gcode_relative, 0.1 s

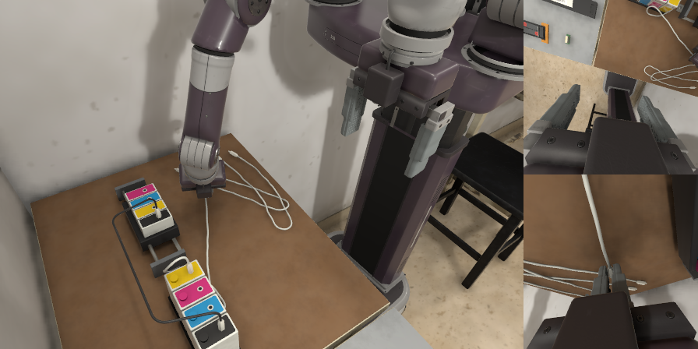R 433 -180 37, -19 -39 -90, 88 -48 2, 9. L 354 188 372, 0 0 -100, 1 -100 0, 94. Camera 709 386 662, -46 -57 -68, -79 61 1

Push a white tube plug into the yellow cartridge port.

T1 G91 G1 X0.2 Y1.6 Z11.8 A3.0 B-1.7 C-4.1 S0.0
T2 G91 G1 X-0.4 Y0.1 Z0.1
